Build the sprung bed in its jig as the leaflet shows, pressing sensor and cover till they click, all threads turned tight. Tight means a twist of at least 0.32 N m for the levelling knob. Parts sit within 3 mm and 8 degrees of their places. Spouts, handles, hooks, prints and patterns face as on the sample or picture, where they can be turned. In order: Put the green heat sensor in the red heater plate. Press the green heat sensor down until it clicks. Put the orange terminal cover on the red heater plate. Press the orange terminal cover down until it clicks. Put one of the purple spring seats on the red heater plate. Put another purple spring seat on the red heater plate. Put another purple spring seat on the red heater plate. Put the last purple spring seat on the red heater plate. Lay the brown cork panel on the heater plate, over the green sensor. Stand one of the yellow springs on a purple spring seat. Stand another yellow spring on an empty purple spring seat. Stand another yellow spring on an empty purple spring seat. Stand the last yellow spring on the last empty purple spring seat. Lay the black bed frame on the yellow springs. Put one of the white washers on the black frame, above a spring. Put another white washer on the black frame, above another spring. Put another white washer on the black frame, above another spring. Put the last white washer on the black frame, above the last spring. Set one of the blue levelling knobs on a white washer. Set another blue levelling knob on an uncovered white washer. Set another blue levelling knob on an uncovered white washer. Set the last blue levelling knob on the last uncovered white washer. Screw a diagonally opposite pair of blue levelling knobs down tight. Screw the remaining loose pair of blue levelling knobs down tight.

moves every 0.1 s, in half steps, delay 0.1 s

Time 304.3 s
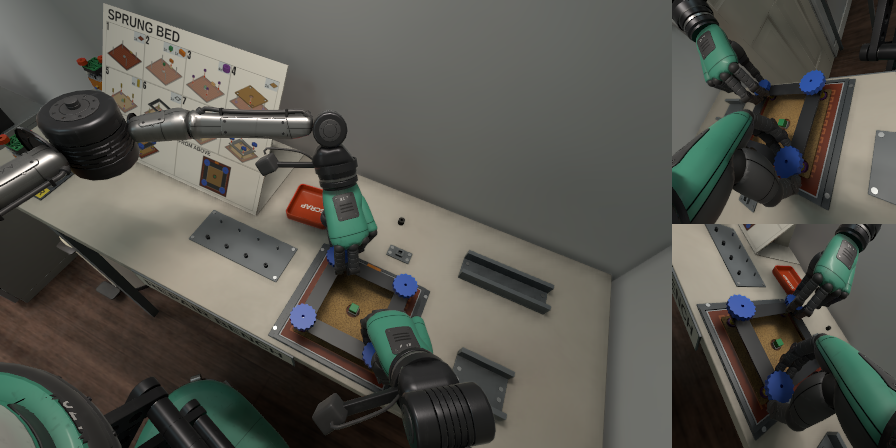C556 R523638287500600500491500600034t515522624i524571625m506571625r490542556l478542551e536590179 L509638329502600501472500596033t516477624i524429625m506429625r490458556l478459551e422590346

R500500500500534500500 L499498499500534500500
hold
R500498500500502500500t503524493i498488497r500501500
Rt504527492i498486497m500487496
Rt503522495i498489498m500490497 Lt500478494i498511498m500510497
Rt501508499i500496499m500496499r500499500 L500498500t500492498i499504499m500503499
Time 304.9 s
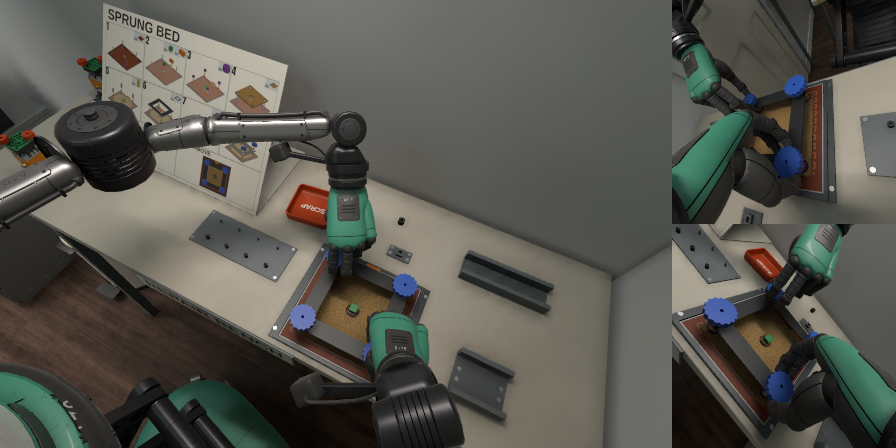C556 R523638287500600501511500599034t515522624i524570625m506571625r490543556l478542551e536590178 L509638329502600500492500600033t516477624i524429625m506429625r490457556l478459551e429590341

Rt500499500i500501500m500501500 Lt500501500i500499500m500499500
Rt500499500i500501500 Lt500501500m500499500
R499500499t500499500i500502500m500502500 Lt500501500i500499500m500498500
Rt500498500i500502500m499502500 Lt500501500i500498500m500498500
Rt500495500i500506500m499506500r500500501l500499501 Lt500506500i500494500m500494500r500501501l500501501
Rm500505500r500498503l500500503 L500500500500502500500t499507500i500494500r501503503
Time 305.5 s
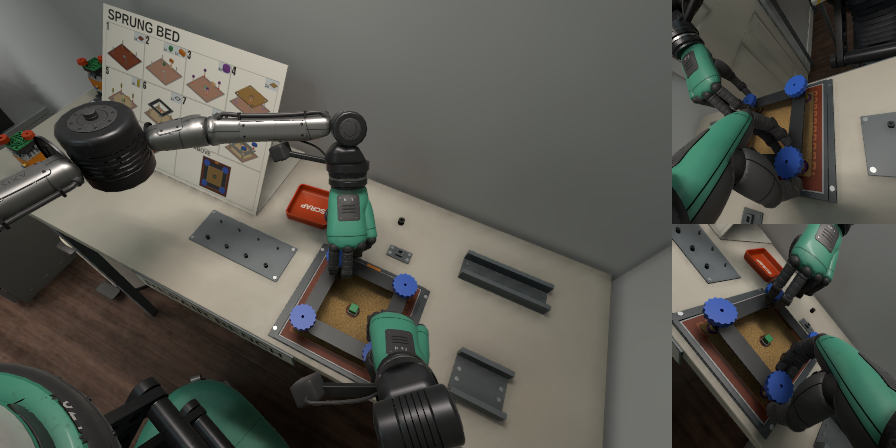C556 R523638287500600501511500599041t514518625i524574625m506574625r490542556l478542551e536590178 L509638329502600500492500600040t516480624i524425625m505426625r490457556l478459551e429590341

Rr500499506l500499504 Lt499505500i500497500m501496500r500502506l500501504
Rr500499504l501497504 Lt499501500
R500500500500498500500t501500500i499501500l501498504 L499498499500498500500i499500500r500500503l501501506
R500498500500488500500r500500502l501499503 L499498499500488500500t500499500r500500502e487492509
R500498500500474500500 L500500500500474500500r500500502l501501504
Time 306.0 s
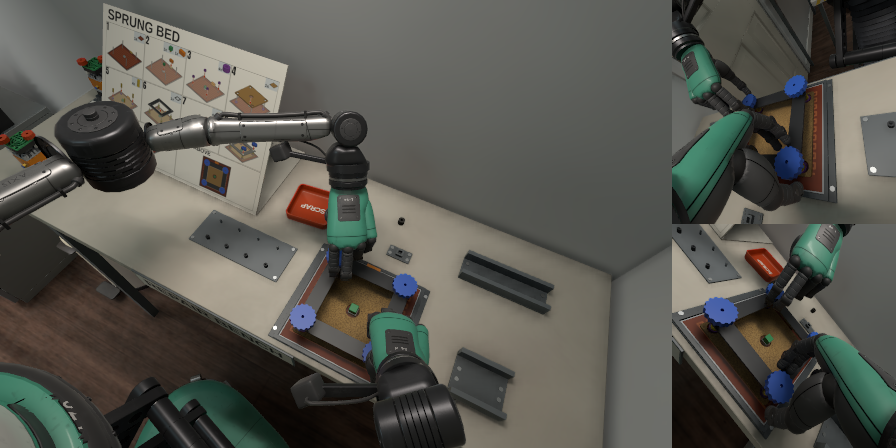C556 R523638287500600500509500600049t515514625i524579625m506579625r490540562l478539557e536590178 L509638329502600500492500600050t515486624i524421625m506421625r490460562l478461557e429590341

R500500500500450500500r500500502l500500502 L499500501500450500500r500500502
R499500499500430500500r500500502 L499500501500428500500r500500502
R500498500500420500500r500500502e512502527 L499498501499418499500r500500502e422488539
R501498501500416500500r500500502l501500501 L500498500499416499500
R500498500500414500500 L499498499499416499500
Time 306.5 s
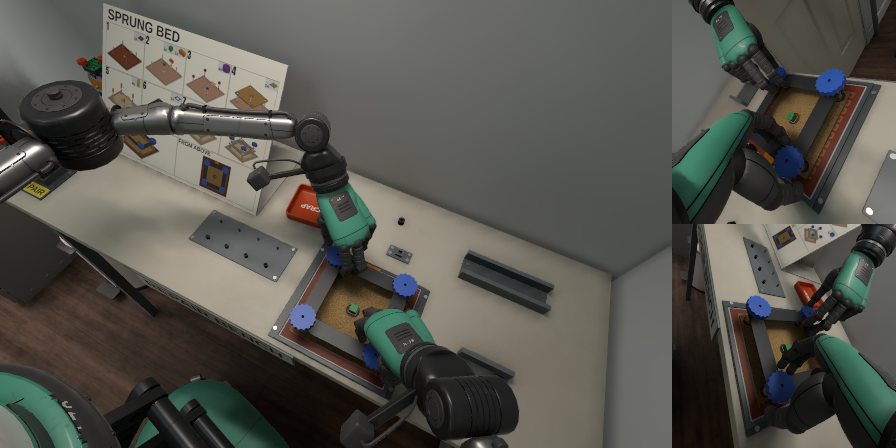C556 R523638287500600500456500590049t515515625i523579625m506579625r490540565l478539559e537590181 L509638330502600501440500580049t515485624i523421625m506421625r490460565l479461560e416588349

R499500499500416500500 L499498499499418499500e447462516
R500500500500418500500 L499500499499420499500
R500500500500420500500 L501498499499420499500
R500500500500420500500e511508571 L501498499499420499500e495444494
R501498501500420500500 L500498500499420499500
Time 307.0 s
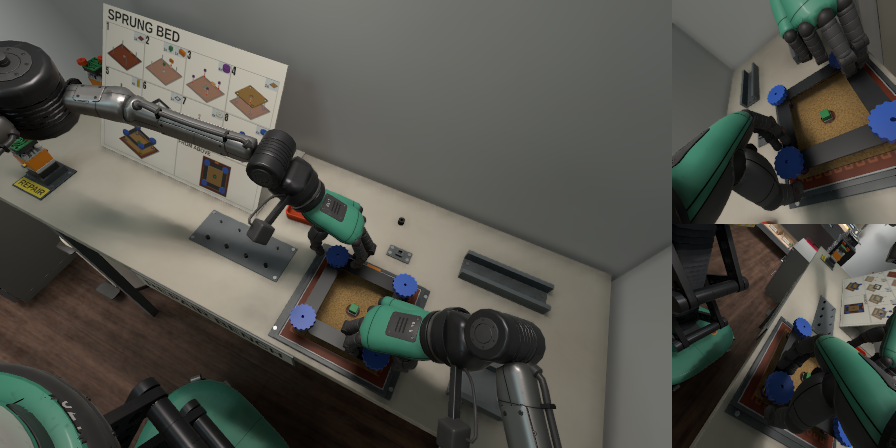C556 R523638287500600500406500535049t515515625i523579625m506579625r490540566l479539560e542594197 L509638329502600501402502518049t515485624i523421625m506421625r490460566l479461560e404578353

R500498500500420500500 L499500499499418499500
R499500501500420500500 L500500500499416499500
R499500501500432500500 L501498501499430499500e537484484
R500500500500448497500 L503498500499448499500
R501500499500470497500 L500498497500470500500
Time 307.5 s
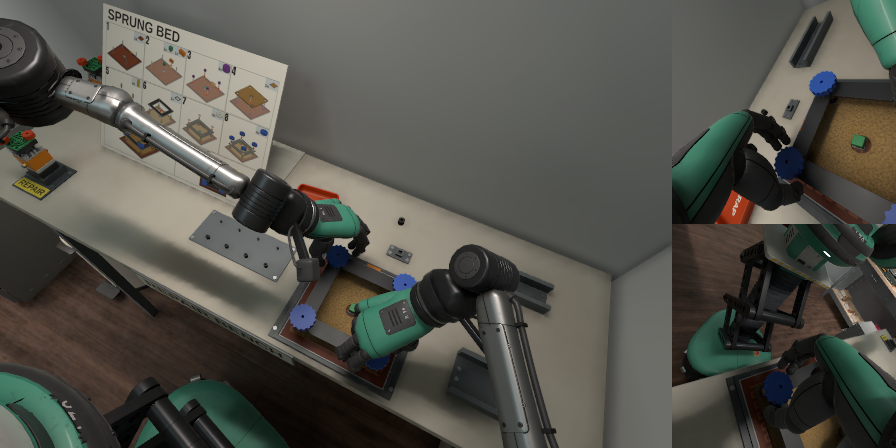C556 R523638287499600501405499468049t515515625i523579625m506579625r490540566l479539560e542596215 L509638329503600501412503452049t515485624i523421625m506421625r490460566l479461560e409570350

hold
hold
L499500501500498500500
hold
L500500500
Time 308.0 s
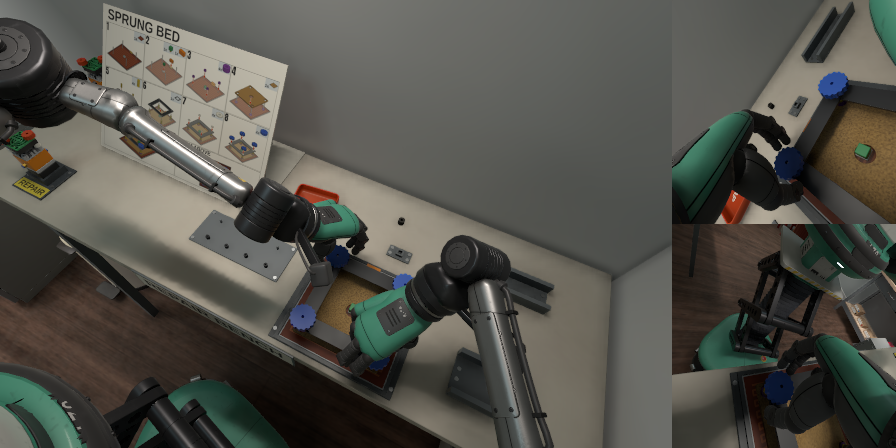C556 R523638287500600501409500460049t515515625i523579625m506579625r490540566l479539560e542596218 L509638329503600501417503444049t515485624i523421625m506421625r490460566l479461560e411569349

Rt500502500i500498500m500498500 Lt500498500i500501500m500501500
Rt500505500i500495500m500495500 Lt500495500i500505500m500505500
R500500500t500505500m500495500 L500498500
R499502501t500505500i500495500m500495500 Lt500496500i500505500m500505500
Rt500505500i500495500m500495500 L500498500500502500500t500496500i500505500m500505500
R500500500500518500500t500501500i500495500m500495500e502496485 L500500500500520500500t500501500i500504500m500505500
R500500500500542500500t500503499i500498499m500498499 L500500500501542501500i500505500m500502500
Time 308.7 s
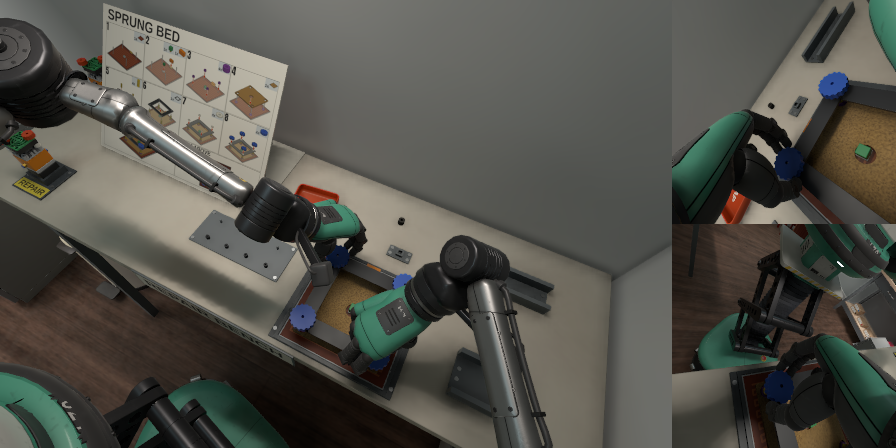C556 R523639287500600501408500460038t515520625i523573626m506572626r490540566l479539560e542596218 L509638329503600501417503444038t515481624i523427625m506427625r490460566l479461560e411569349

R500500500500554500500t501516496i499493498m500493497r500500498l500500498 L500500500501554501500t500491498i500503499m500503499
R500500500501558501500t503527492i499488497m499487495r500500497 L500500500500556500500t501477495i499508498m500508497r500500497l500500498
R500498500501558501500t505531490i498485496m499485494l501500497 L500500500500558500500t502467490i499514496m499513495l501500497
R500498500500558500500r500500497e499490449 L499498499500558500500r500500497e484508506
R500498500500556500500i497484496m500484495r500500497l501501497 L500498500500558500500i499516496m500514495r500500497l501499497
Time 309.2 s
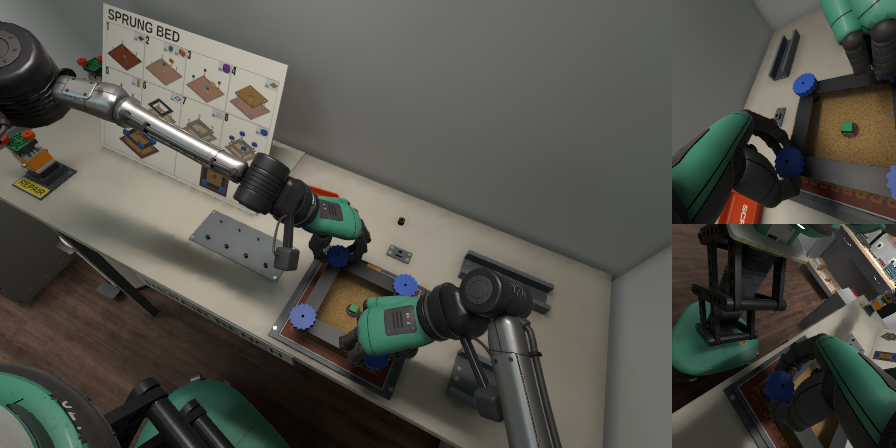C556 R523639287500600500400500504034t514523624i524571625m506571625r490540563l479539558e543595207 L509638329502600501401502487034t517478624i523429625m506430625r490460564l479461558e405572351

R500498500500556500500 L500498500500558500500t500470491r500500497
R500498500501556501500r500500497l500500498 L500498500500558500500r500500497l500500498
R500498500501558501500t505530490l500500498 L499498499500558500500t500470490i498516496r500499497l500500498
R500498500501558499500r500501497l500500498 L499498499501558499500t499472491i498515496m500512496l500500498
R500498500501558499500 L499498499501560499500t499470490i498516496m500513496r500499498l500499498
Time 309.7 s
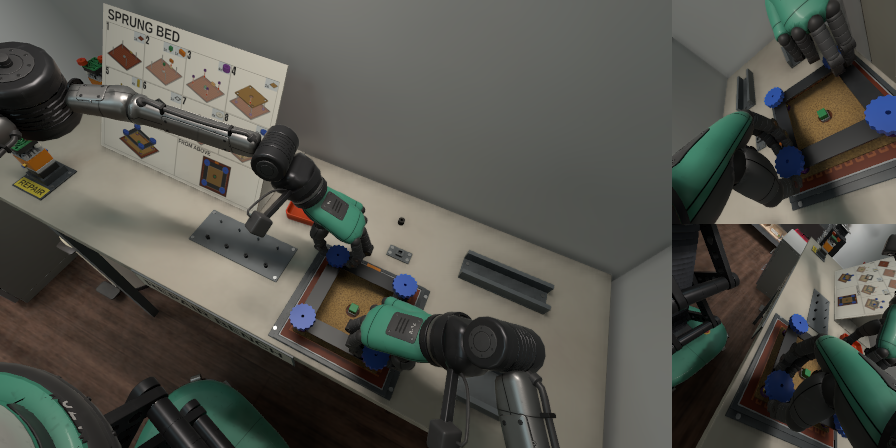C556 R523639287499600500416499553033t515523624i524571625m506571625r490540559l479540554e541593193 L509638330502600500407502537033t517478624i524429625m506430625r490460559l479461554e405579353

R499498499500556500500r500501498l500501498 L499498499500560500500r500499498l500499498e533526491
R500498500500556500500 L499498499501558501500m500514495
R500498500500558500500 L499498499503558500500r500499499l500499499
R499498499500558500500r499501499l500501499 L499500499501558499500
R499498499500558500500 L499500499500558500500
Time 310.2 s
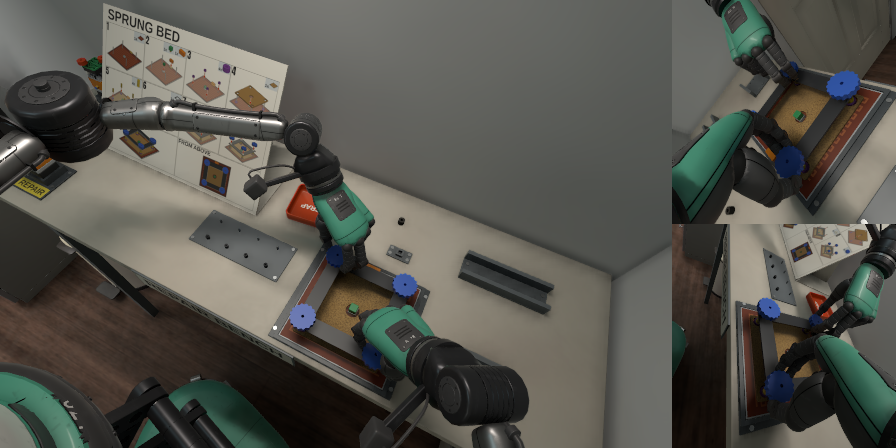C556 R523639287500600500453500588033t515522624i524571625m506571625r490541557l478541552e538591183 L509638330502600501439501579033t517478624i524429625m506430625r490458557l478459551e413587350

R500498500500558500500 L500498500501558501500t498470490r499499499e555502471
R500498500500558500500 L500498500503558500500
R500498500500556500500 L497498500503556500500
R500498500500540500500 L497498500501540501500
Rt507530490m499484494r500501500
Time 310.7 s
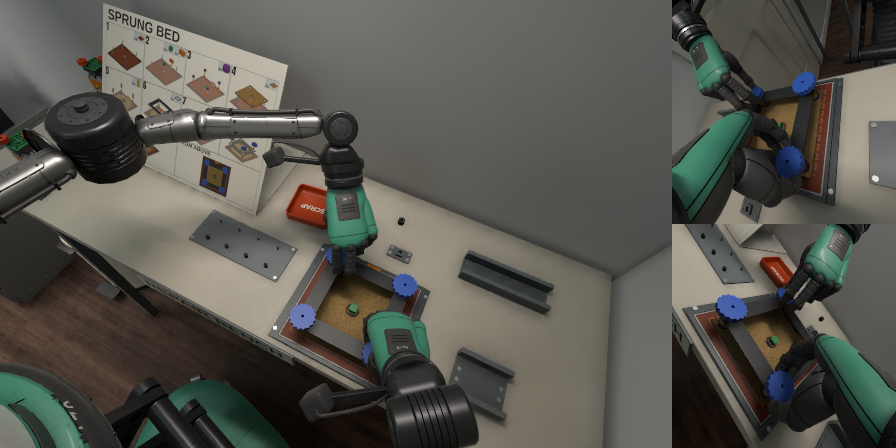C556 R522639287500600500503500600033t513523624i524571625m506571625r490542556l478542551e536590178 L510638329503600500485500599033t517478624i524429625m506430625r490457556l478459551e427589343

hold
hold
Rt505519496i498491498m500490497 Lt497481496i499510498m500508498
R501498499500502500500t501503500i500498500m500498500 Lt499497500i500502500m500501500
Rt500499500i500501500m500501500 Lt500501500i500499500m500499500
Rt500499500i500502500m500501500 L497500500t500501500i500499500m500499500
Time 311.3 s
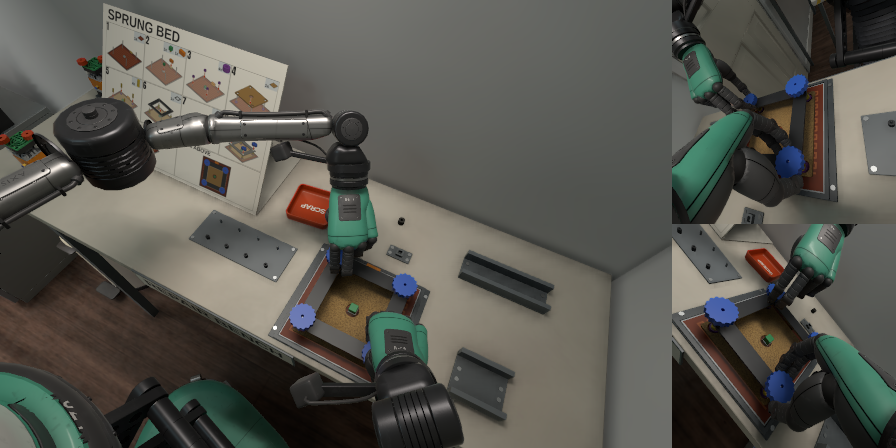C556 R522639287500600501510499599035t513521624i524571625m506571626r490543556l478542551e536590179 L510638329502600500493500600035t518479625i523428626m506430625r490457556l478459551e429589341

Rt500499500i499502500m500502500 Lt499501500i500498500m500498500
Rt501498500i499502500m500502500 Lt499502500i500498500m500498500
Rt501493500i500507500m500507500r500498502l500499502 Lt498507500i500493500m501493500r500501502l500501502
Rt502494500i500507500m500505500r500497504l500499503 Lt498505500i500495500m501492500r500501504l501503503
Rt502497500i500504500m500503499r500498507l501497504 Li500498500m500495500r501503505l501502505
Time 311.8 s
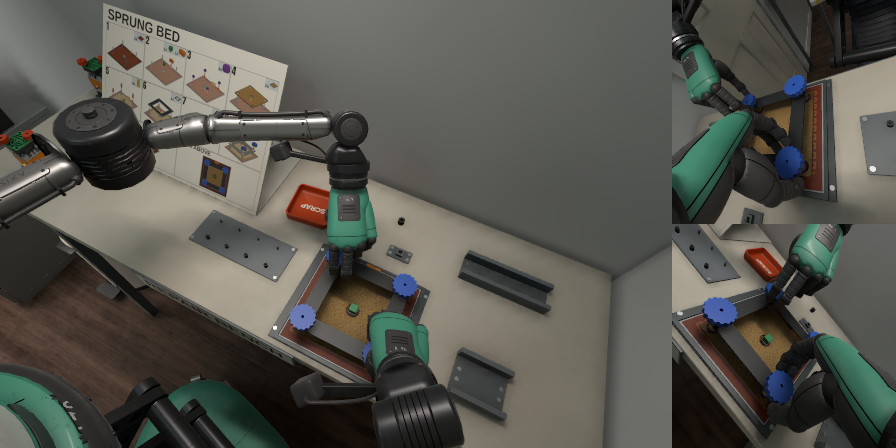C556 R523638287500600501511499599043t513518624i524575626m506576626r490542556l478541551e536590178 L509638329502600501493500600043t518483625i523424626m506426625r490458556l478459552e429589341

Rl501499505 Lt498500500r500501506
R500500500500496500500i500499500r500499503 L500498500500496500500
R500500500500484500500r500500502l501500503 L500498500500486500500r500499503l500500502
R500500500500466500500r500500502l500500502e500492500 L500500500500468500500r500500502e465496521
R500500500500442500500 L500500500499442499500r500500502l500500502
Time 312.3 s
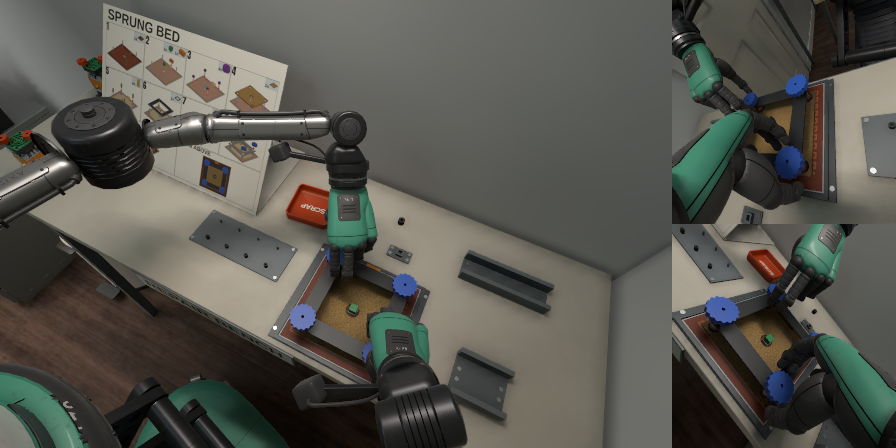C556 R523639287500600501506499600049t515515624i524579626m506579625r490539564l479539558e536590178 L509638329502600501489499599050t515485625i523421626m506420625r490460564l479461557e428589342

R499498501500426500500r500500502l500500501 L499498501499424499500
R499498501500418500500 L499498501499418499500r500500501l501500502e422484537
R500498500500416500500 L500498500499416499500
R500500500500416500500 L500498500499416499500
R500500500500416500500 L499500499499418499500e450454514
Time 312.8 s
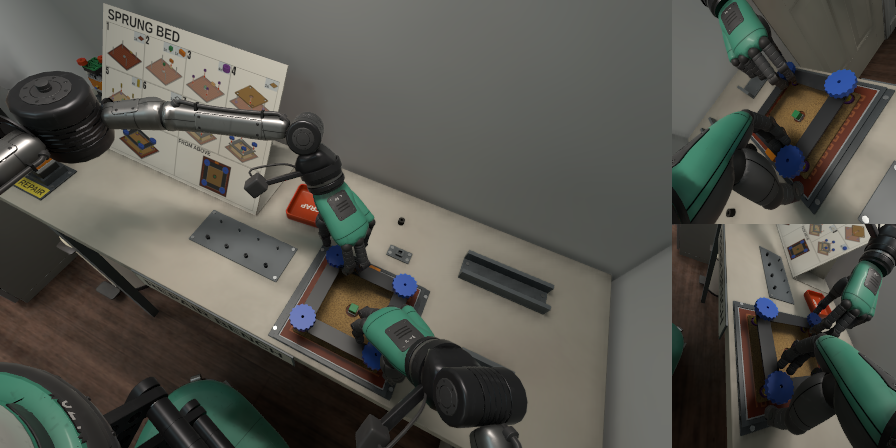C556 R523638287500600500445500583049t515515624i524579626m506579625r490540566l478539559e538590184 L509638330502600501431500572049t515485625i523421626m506420625r490460566l479461560e411585351

R500500500500420500500 L499498499499420499500
R500498500500422500500 L499498499499422499500
R500498500500424500500 L500498497499424499500
R500500500500424500500e506504568 L500500497499424499500e506476495
R500500500500422500500 L501500499499420499500
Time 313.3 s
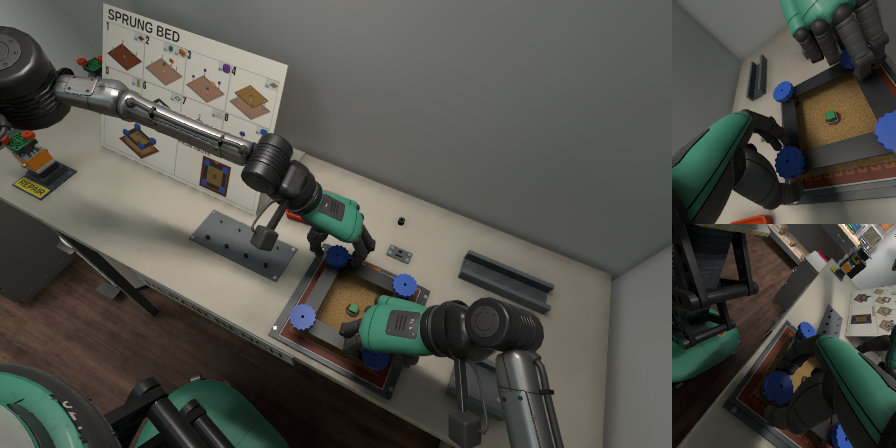C556 R523638287500600501403499525049t515515624i524579626m506579625r490540566l478539559e542594201 L509638329502600501400502508049t515485625i523421626m506420625r490460566l479461560e404572352

R500500500499422499500 L501498501499418499500
R500500500499434499500 L501498501499432499500
R500500500500452500500 L503498500499450499500
R500500500500472500500 L501498499500472500500
L499498499501488501500
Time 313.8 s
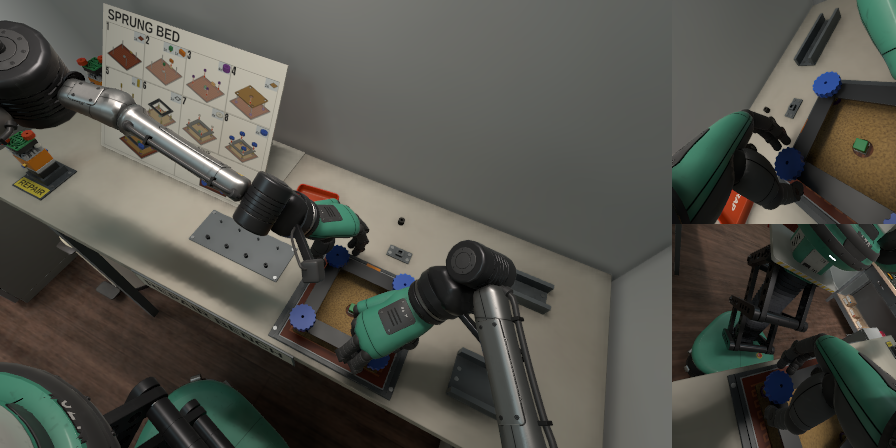C556 R523638287499600501407499464049t515515624i524579626m506579625r490540566l478539559e542595217 L509638329503600500414503449049t515485625i523421626m506420625r490460566l479461560e410571350

hold
L500500500
Rt500502500i500497500m500498500 Lt500498500i500503500m500503500
Rt500505500i500495500m500496500 Lt500495500i500506500m500505500
R499498499t500505500i500495500m500496500 Lt500495500m500505500
Rt500505500i500494500m500496500 Lt500495500i500506500m500505500
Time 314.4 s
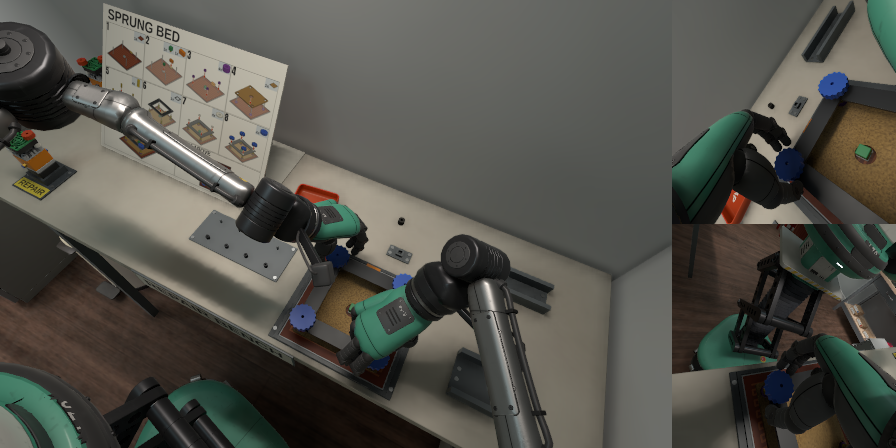C556 R523638287499600500409500460045t515516624i524576626m506577625r490540566l478539559e542596218 L509638329502600501417502444045t515484625i523424626m506423625r490460566l479461560e412570349

Rt500504500i500494500m500496500 L500500500t500500499i500506500m500505500
Rt500499500i500494500m500496500 Li500506500m500505500
Ri499500500m500496501 Li500501500m500505500
Rm500499501 Li500500499m500506500
Rt501512498i499492498m500496498r500501499 Lt501489499i499508498m500504498r500500499l500500499
Rt502523495i499486497m500491496r500500497l501500497 Lt502479496i499513497m500508496r500500497l500500497
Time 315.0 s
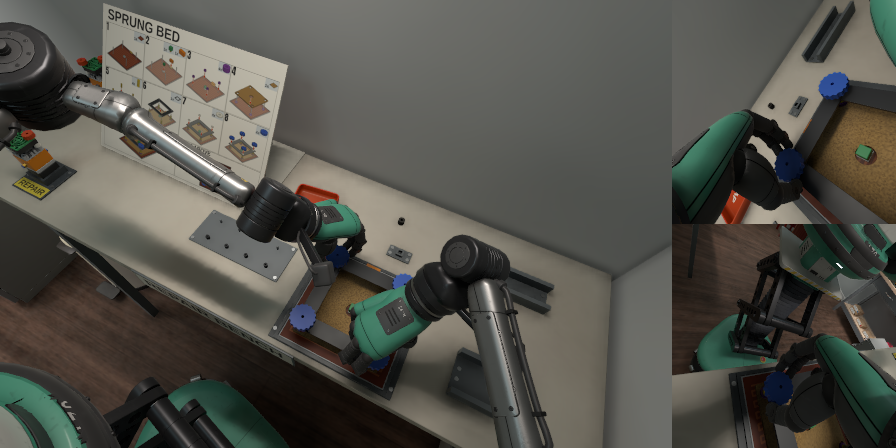C556 R523638287499600500408500460038t515518624i524572626m506571626r490540566l478539559e542595218 L510638329502600501417503444037t515483624i524429626m506431626r490460566l479461560e412570349

Rt502523494m500490496 Lt502469492i498518495m500513494
Ri498486497r500500497 Lt502476494i498514496m500511496r500500497l501500497
R500500500501502499500r500500497l501501498 L497500500500502500500t502479495i498513497m500509497r500500497l501499497
R500500500500522500500t502521495r500500497l501501498e503492483 L497500500500522500500e486496505
R500500500500544500500r500500497l500500498 L500500500500544500500t502478494m500510496r500500497l500500498
